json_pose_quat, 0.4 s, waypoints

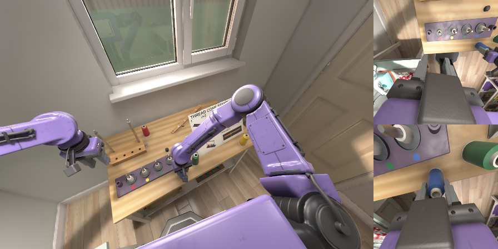R 382 -83 76, -1 0 -100, 7 -100 0, 41. L 420 228 330, 0 0 -100, -9 -100 0, 40. Base. Camera 124 -24 783, 62 -21 -76, -31 -95 0
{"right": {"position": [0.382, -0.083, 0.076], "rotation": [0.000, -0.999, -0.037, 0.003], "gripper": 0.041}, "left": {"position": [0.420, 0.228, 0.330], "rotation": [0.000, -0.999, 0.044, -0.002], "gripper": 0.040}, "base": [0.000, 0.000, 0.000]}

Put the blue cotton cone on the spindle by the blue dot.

{"right": {"position": [0.384, -0.082, 0.091], "rotation": [0.000, -0.999, -0.037, 0.004], "gripper": 0.036}, "left": {"position": [0.420, 0.227, 0.330]}}
